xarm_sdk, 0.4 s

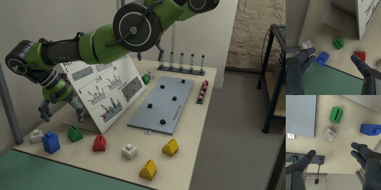R 607 -393 112, 13 -6 -99, 90 42 9, 90, tips 0 -54 146, 12 53 147, -12 53 147. L 614 264 111, 15 -18 -97, -92 -38 -7, 91, tips 0 55 146, 12 -53 147, -12 -53 147. Base. Camera 81 751 550, 39 -79 -47, -90 -44 0
right.set_servo_cartesian([607.4, -393.5, 111.7, 174.7, 6.4, 114.2])
right.set_gripper_position(608)
right.move_thumb(0.0, -54.4, 145.8)
right.move_index(11.5, 52.9, 146.9)
right.move_middle(-11.5, 52.9, 146.9)
left.set_servo_cartesian([614.2, 264.5, 110.6, -175.8, -12.9, -68.4])
left.set_gripper_position(610)
left.move_thumb(0.0, 54.5, 145.8)
left.move_index(11.5, -53.1, 146.9)
left.move_middle(-11.5, -53.1, 146.9)
base.move(0.0, 0.0, 0.0)

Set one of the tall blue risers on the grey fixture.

right.set_servo_cartesian([659.3, -384.3, 124.3, 173.7, 19.2, 149.1])
right.set_gripper_position(389)
right.move_thumb(0.0, -36.6, 145.7)
right.move_index(11.5, 35.1, 146.8)
right.move_middle(-11.5, 35.1, 146.8)
left.set_servo_cartesian([632.0, 301.0, 116.2, -176.3, -21.6, -31.0])
left.set_gripper_position(398)
left.move_thumb(0.0, 37.2, 145.9)
left.move_index(11.5, -36.0, 146.9)
left.move_middle(-11.5, -36.0, 146.9)
